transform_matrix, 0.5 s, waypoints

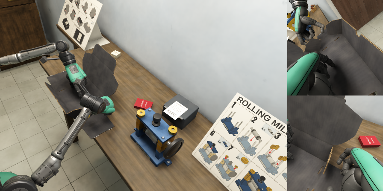R 650 -145 855, -17 42 -89, 98 14 -11, 37, tips 15 11 114, 15 83 114, 6 43 74, -10 40 66, -22 39 59. L 637 42 836, 1 -1 -100, 0 100 -1, 57, tips 15 3 124, 15 -94 125, 6 -44 74, -10 -41 66, -21 -39 59. Base. Camera 377 -727 1559, 49 53 -69, 78 -62 7
right matrix: -0.081 0.983 -0.165 0.650 0.897 0.144 0.418 -0.145 0.435 -0.114 -0.893 0.855; gripper: 0.037; thumb: 0.015 0.011 0.114; index: 0.015 0.083 0.114; middle: 0.006 0.043 0.074; ring: -0.010 0.040 0.066; little: -0.022 0.039 0.059
left matrix: -1.000 0.004 0.010 0.637 0.004 1.000 -0.008 0.042 -0.010 -0.008 -1.000 0.836; gripper: 0.057; thumb: 0.015 0.003 0.124; index: 0.015 -0.094 0.125; middle: 0.006 -0.044 0.074; ring: -0.010 -0.041 0.066; little: -0.021 -0.039 0.059
base: 0.000 0.000 0.000

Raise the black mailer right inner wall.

right matrix: -0.211 0.977 -0.016 0.629 0.910 0.202 0.361 -0.172 0.356 0.061 -0.932 0.856; middle: 0.006 0.044 0.074; ring: -0.010 0.040 0.065; little: -0.021 0.039 0.059
left matrix: -1.000 -0.004 -0.001 0.638 -0.004 1.000 0.010 0.045 0.001 0.010 -1.000 0.818; gripper: 0.042; thumb: 0.014 -0.001 0.125; index: 0.015 -0.092 0.126; ring: -0.010 -0.041 0.065; little: -0.021 -0.040 0.060
